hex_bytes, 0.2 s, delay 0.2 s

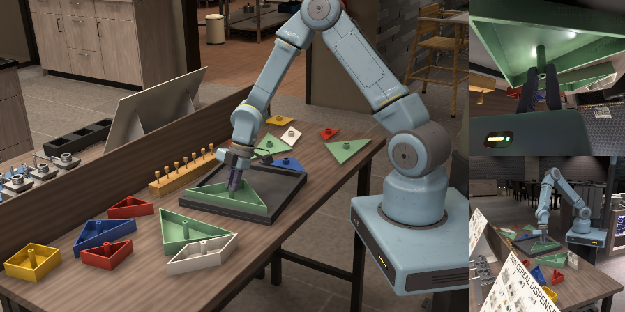R -32 665 1278, -26 94 -23, 65 0 -76, 12. Base. Camera 1530, -2 41 91, 100 4 0

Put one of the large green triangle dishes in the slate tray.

7FB8027F28008008004F7800800800
